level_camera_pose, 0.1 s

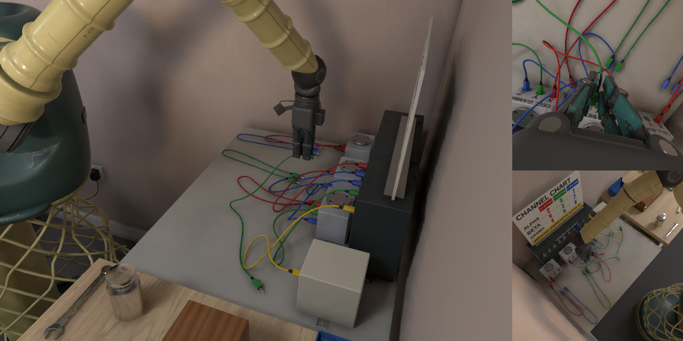R 132 579 976, 0 100 0, 38 0 93, 13. Base. Camera 709, 0 55 83, 100 0 0
R533645494500600500538500593013 B500500500

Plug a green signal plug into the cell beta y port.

R539655497501600500538500593000
